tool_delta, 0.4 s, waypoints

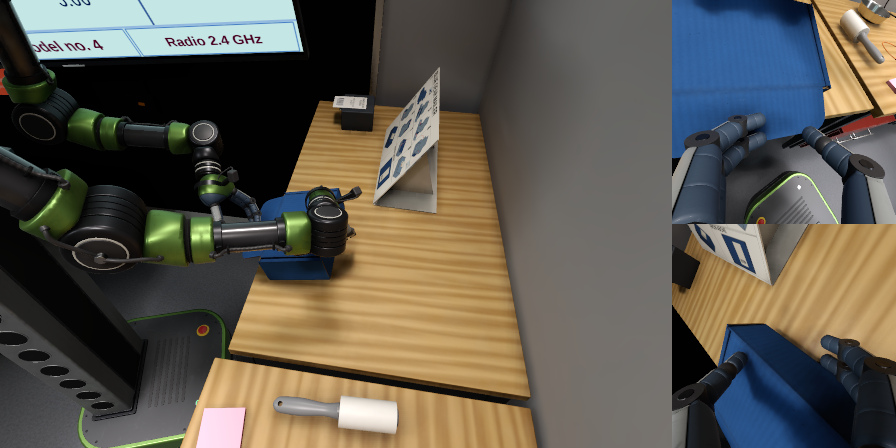R 4 655 632, 24 79 56, 47 41 -78, 80, tips 0 -49 145, 12 48 147, -12 48 146. L -215 677 613, 59 68 -44, -45 -18 -88, 39, tips 0 29 145, 12 -28 146, -12 -26 146. Base. Camera 750, 0 73 68, 100 0 0

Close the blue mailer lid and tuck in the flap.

R500501501500500500499t500500500i500500500m500501500 L483493522504540514502t500500500i500500500m500496501 B500500500
